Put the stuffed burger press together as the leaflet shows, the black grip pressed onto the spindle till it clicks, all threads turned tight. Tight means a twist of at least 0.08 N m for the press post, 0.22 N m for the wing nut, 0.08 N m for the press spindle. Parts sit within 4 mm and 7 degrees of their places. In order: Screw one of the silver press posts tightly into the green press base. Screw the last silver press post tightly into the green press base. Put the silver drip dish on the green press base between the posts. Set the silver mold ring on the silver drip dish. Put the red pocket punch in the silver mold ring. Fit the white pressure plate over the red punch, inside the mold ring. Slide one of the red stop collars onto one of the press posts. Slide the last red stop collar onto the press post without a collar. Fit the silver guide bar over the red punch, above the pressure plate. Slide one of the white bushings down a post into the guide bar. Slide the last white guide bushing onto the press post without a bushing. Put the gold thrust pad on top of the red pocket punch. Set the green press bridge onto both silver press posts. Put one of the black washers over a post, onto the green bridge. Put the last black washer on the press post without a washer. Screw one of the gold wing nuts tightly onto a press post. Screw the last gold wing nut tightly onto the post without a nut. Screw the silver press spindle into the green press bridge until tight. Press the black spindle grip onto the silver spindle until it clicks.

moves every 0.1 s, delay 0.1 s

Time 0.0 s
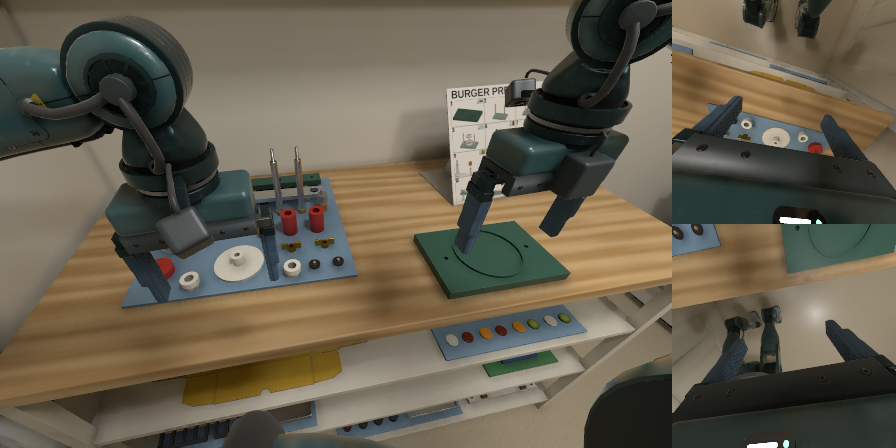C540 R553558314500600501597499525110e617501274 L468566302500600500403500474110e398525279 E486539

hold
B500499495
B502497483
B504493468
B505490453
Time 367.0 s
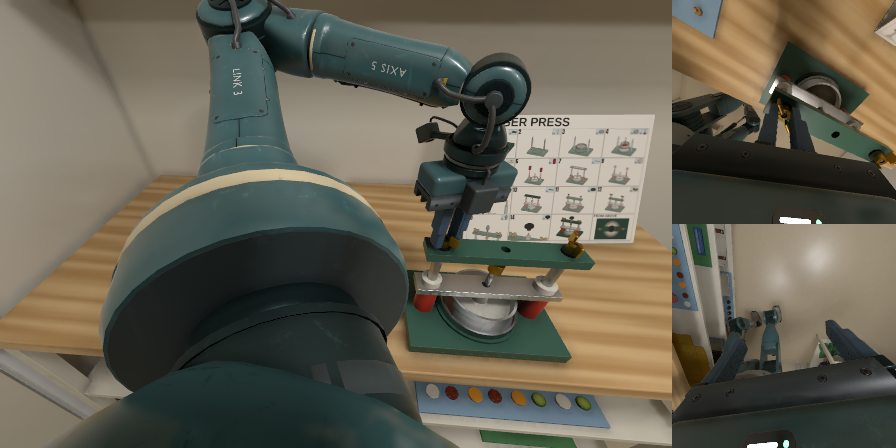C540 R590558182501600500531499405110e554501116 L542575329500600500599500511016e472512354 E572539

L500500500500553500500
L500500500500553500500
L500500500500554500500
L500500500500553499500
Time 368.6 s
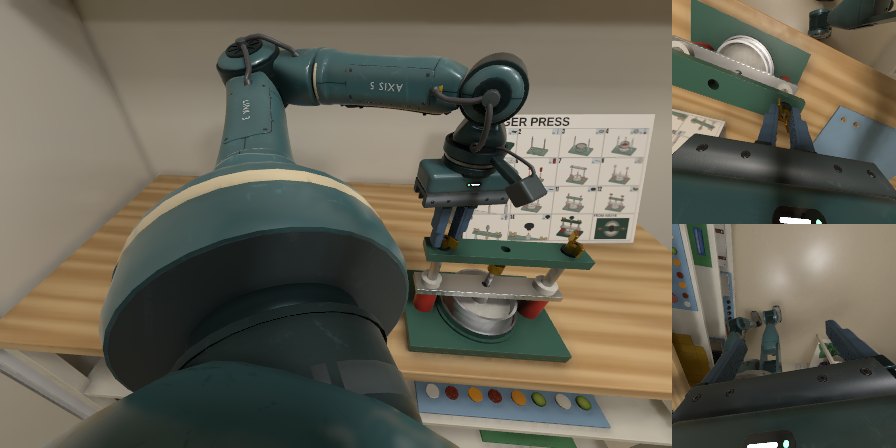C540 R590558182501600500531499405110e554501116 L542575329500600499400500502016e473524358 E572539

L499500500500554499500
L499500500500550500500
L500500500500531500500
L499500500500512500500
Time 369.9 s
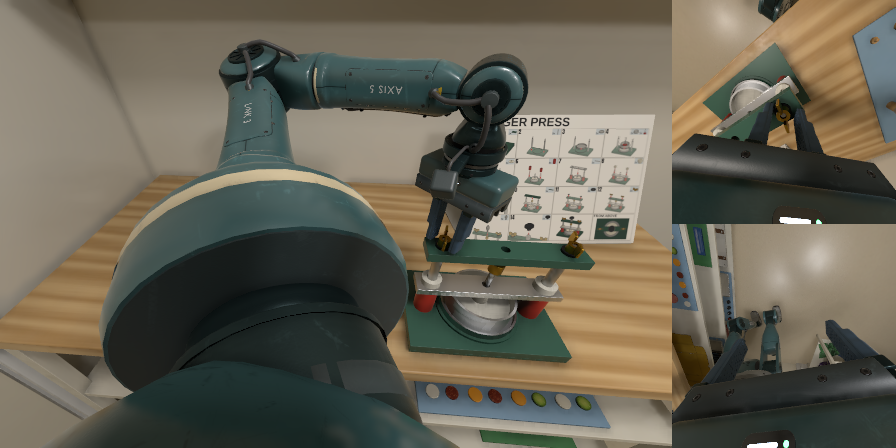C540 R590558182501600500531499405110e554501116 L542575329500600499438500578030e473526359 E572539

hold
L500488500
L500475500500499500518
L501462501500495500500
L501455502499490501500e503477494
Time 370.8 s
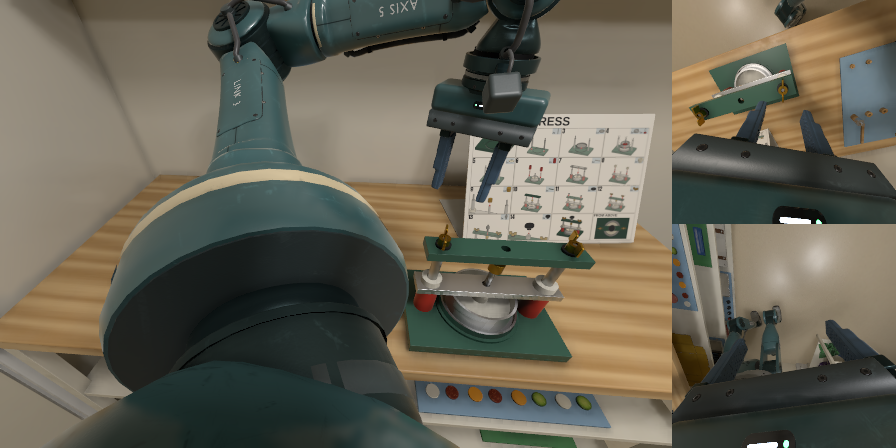C540 R590558182501600500531499405110e554501116 L543552332498600497414500550048e474515356 E572539

L500492510500465503500
L500493510500466503500
L499495511500466503500
L499497512500465503500
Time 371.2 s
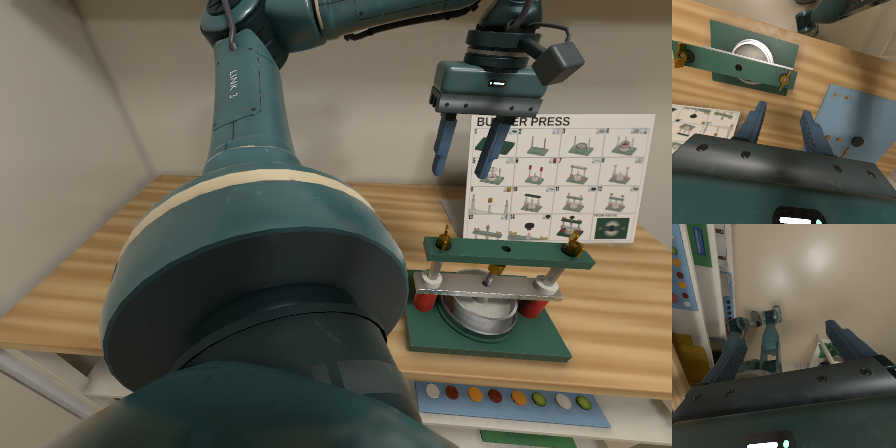C540 R590558182501600500531499405110e554501116 L543548336496600494400496500048e474511354 E572539

L498499512500465503500
L498500512500466503500
L497500513501466503500
L496501514501466503500
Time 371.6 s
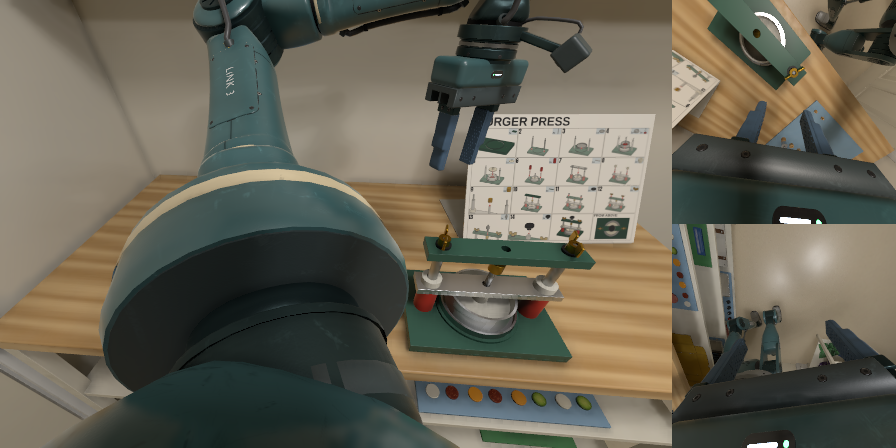C540 R590558182501600500531499405110e554501116 L542548341495600492415492449048e472510353 E572539

L496502514501466503500
L496503515502465503500e493492495
L495503515502465503500e492491494
L493503515501466503500e492496496
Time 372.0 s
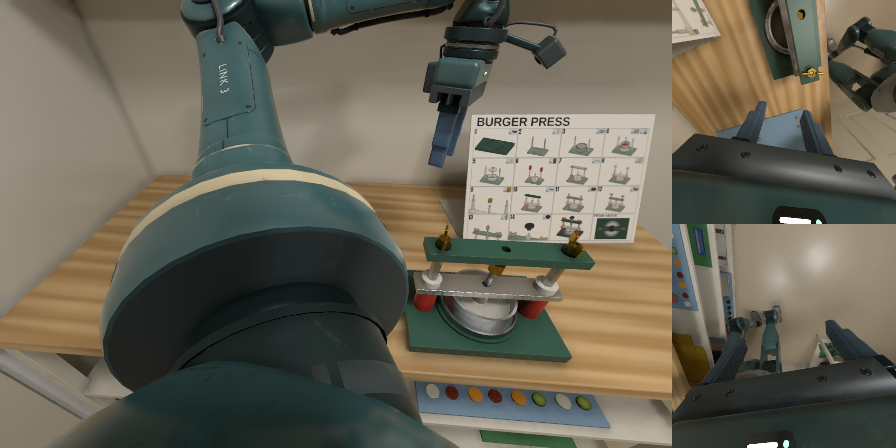C540 R590558182501600500531499405110e554501116 L540549348495599491453490412048e470509352 E572539

L492504516501466503500
L492505516502466503500
L492505516502466503500
L491506516502466503500
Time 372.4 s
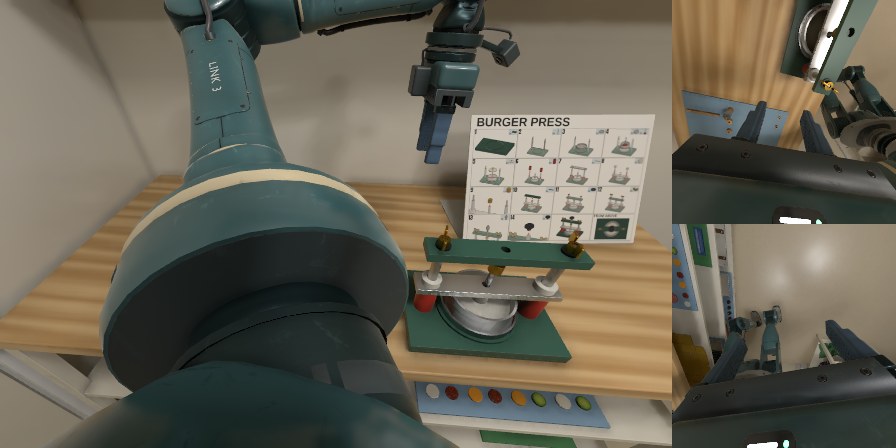C540 R590558182501600500531499405110e554501116 L537551355496599490504490401048e466508351 E572539

L490506516502466503500
L489507517502466502500
L489507517502466502500
L488508516502466503500
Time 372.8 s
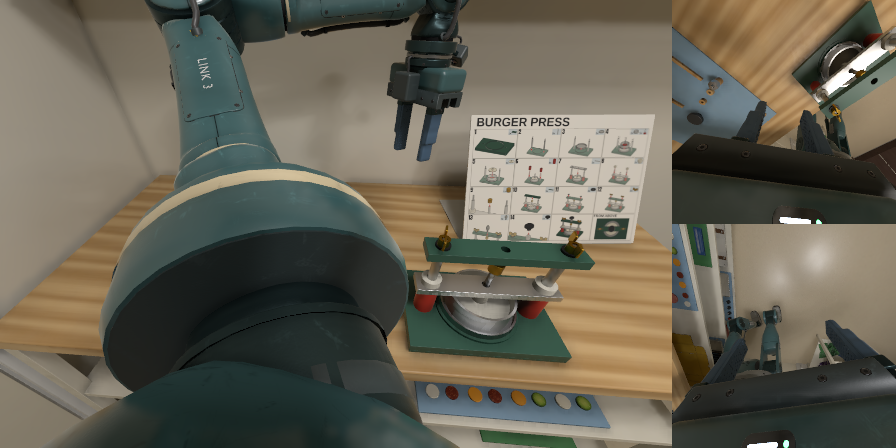C540 R590558182501600500531499405110e554501116 L532554362497600491554494416048e462507349 E572539

L487509517502466503500
L486509517502465502500
L484509517502465502500
L484510517502466502500e492496493
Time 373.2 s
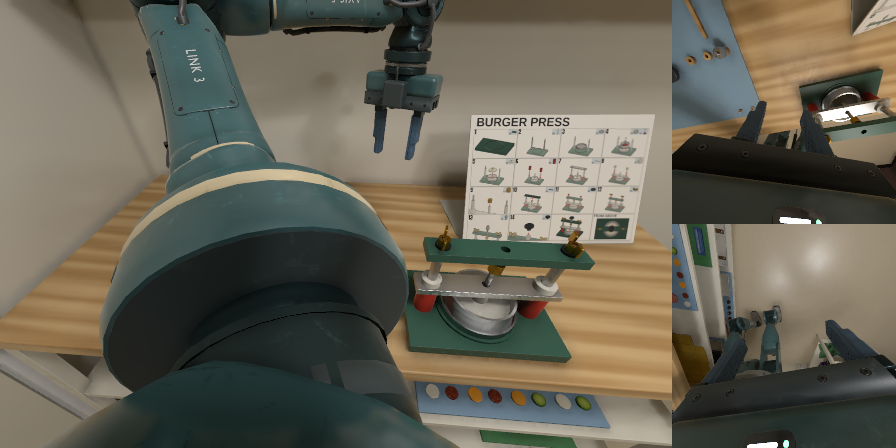C540 R590558182501600500531499405110e554501116 L526558370499600492590498456048e459503345 E572539

L483511517502466502500e493497494
L483512516502466502500
L482512516502466502500
L481513516502466501500
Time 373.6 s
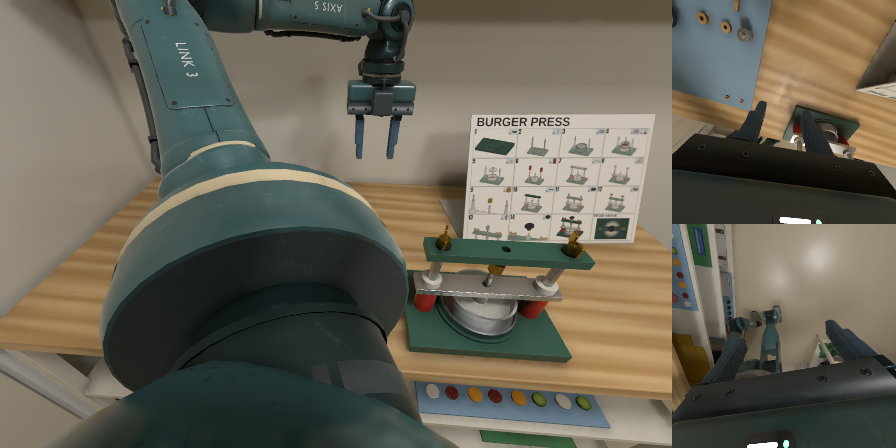C540 R590558182501600500531499405110e554501116 L518563377500600494600501508048e456501342 E572539

L480514515502466501500
L479516515501465501500
L477517515501465502500
L477518514502466502500
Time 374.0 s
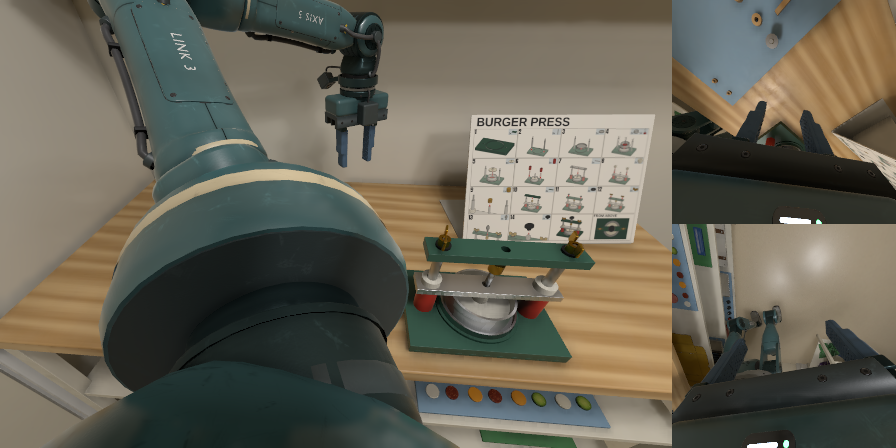C540 R590558182501600500531499405110e554501116 L509569384501600495582502558048e454498339 E572539

L477520513502466501500
L476523513502466501500
L475527512502466501500
L475531511502467500500
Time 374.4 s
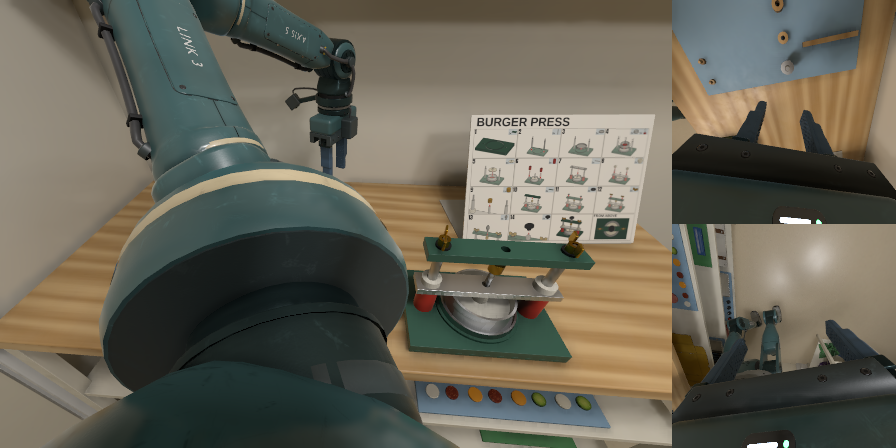C540 R590558182501600500531499405110e554501116 L499579390501600498541501591048e455496338 E572539

L479537509501473500500
L485540506501481501500
L492532503501490501500
L498519501
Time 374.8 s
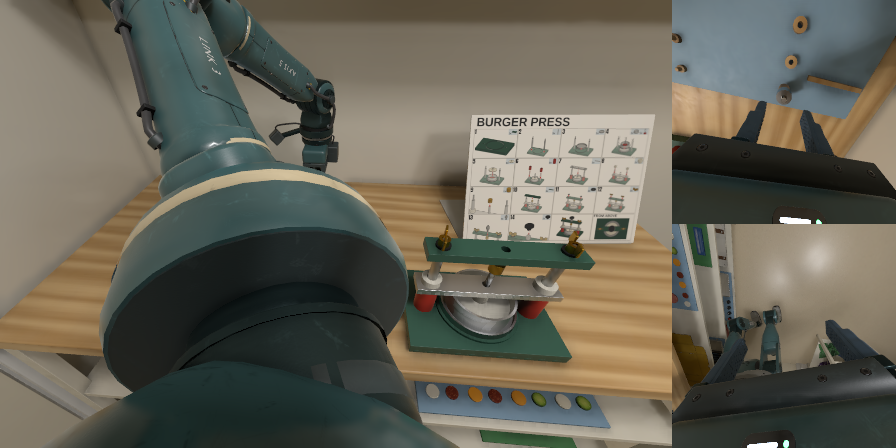C540 R590558182501600500531499405110e554501116 L490595394501600500505500600048e457498341 E572539

L500509500e498506503
hold
hold
hold
